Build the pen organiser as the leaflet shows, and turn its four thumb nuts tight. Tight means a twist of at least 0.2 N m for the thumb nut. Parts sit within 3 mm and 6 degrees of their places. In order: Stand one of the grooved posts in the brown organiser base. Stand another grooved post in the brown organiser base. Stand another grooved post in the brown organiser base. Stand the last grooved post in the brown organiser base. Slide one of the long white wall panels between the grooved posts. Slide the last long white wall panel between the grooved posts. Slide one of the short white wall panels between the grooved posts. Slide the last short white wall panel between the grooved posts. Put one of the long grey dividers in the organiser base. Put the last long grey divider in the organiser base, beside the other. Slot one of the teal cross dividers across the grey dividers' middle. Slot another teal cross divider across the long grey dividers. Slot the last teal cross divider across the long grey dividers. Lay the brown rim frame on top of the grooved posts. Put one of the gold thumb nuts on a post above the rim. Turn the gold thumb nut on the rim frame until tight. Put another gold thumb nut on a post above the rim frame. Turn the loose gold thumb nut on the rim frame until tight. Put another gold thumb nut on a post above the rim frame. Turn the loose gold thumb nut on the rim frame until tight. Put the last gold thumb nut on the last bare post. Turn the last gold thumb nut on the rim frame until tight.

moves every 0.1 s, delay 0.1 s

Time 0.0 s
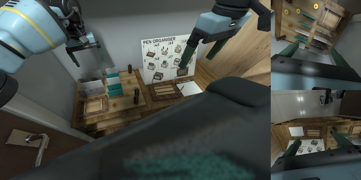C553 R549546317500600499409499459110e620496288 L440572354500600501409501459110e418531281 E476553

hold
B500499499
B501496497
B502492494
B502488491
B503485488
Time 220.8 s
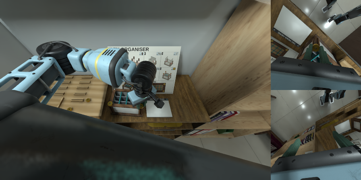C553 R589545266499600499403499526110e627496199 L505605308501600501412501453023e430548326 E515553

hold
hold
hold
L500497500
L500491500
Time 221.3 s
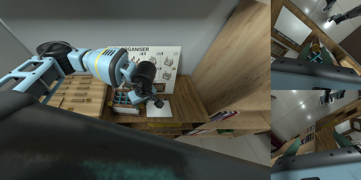C553 R589545266499600499403499526110e627496199 L505605308501600500411501454038e430548326 E515553

L496484501500498500510
L489477503500496500500
L477478507500492500500
L463488510500486500500
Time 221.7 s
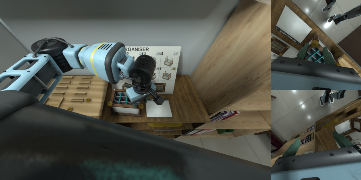C553 R589545266499600499403499526110e627496199 L503598308501600501413501451048e428544326 E515553

L455496512500483500500
L452500512500483501500
L452501512500483501500
L453502513500482500500e451498478
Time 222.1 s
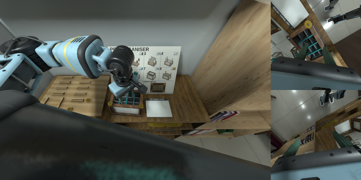C553 R589545266499600499403499526110e627496199 L485595313501600501427501432048e408543322 E515553

L454505513499482500500e453498475
L454508512499482501500
L455512511500483501500
L456515511500483500500
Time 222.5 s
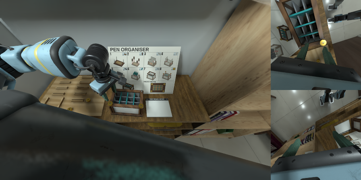C553 R589546266499600499403499526110e627496199 L464597319500600500448500415048e387543311 E515553

L456518511500482500500
L457521512500482501500
L458522511500483501500
L458522511500483500500
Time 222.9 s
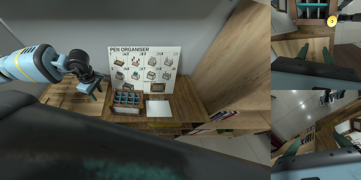C553 R589546266499600499403499526110e627496199 L445605324500600500473500404048e372546298 E515553

L459521511500483500500
L462520510500485501500
L470516508500488501500
L480510505501492500500
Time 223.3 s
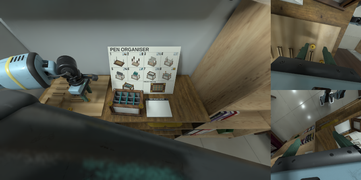C553 R589545266499600499403499526110e627496199 L427615329500600500498500400048e364546286 E515553

L490505503501495500500
L496503501
hold
hold
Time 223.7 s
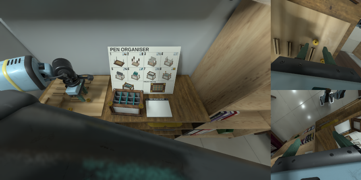C553 R589545266499600499403499526110e627496199 L421618330500600500506500400048e362546283 E515553

hold
hold
L500506500
L500512500
L500519501
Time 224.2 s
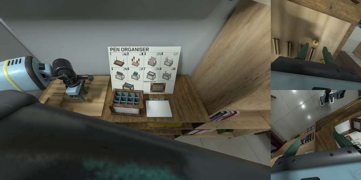C553 R589546266499600499403499526110e627496199 L421619330500600500506500400048e362546284 E515553

L500523501
L500520499
L500513500e502500504
L500506500
